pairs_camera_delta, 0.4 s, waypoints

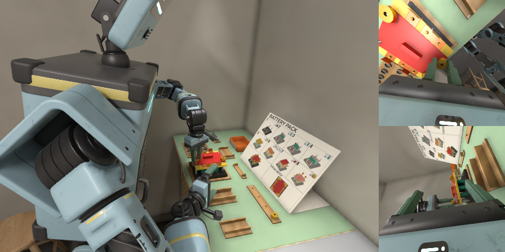R 95 209 784, 54 -33 77, 1 92 39, 110. L 33 151 960, 0 92 40, -74 27 -62, 25. Base. Camera 633, 0 -92 -40

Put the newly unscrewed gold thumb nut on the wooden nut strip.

R: position x=+0 y=-1 z=-1 rotation rx=+0.2 ry=+0.2 rz=-0.2 | L: position x=+9 y=-13 z=-11 rotation rx=+0.0 ry=+27.6 rz=+11.9 grip=-10 | base forward=+0 left=+0 turn_left=+0.0
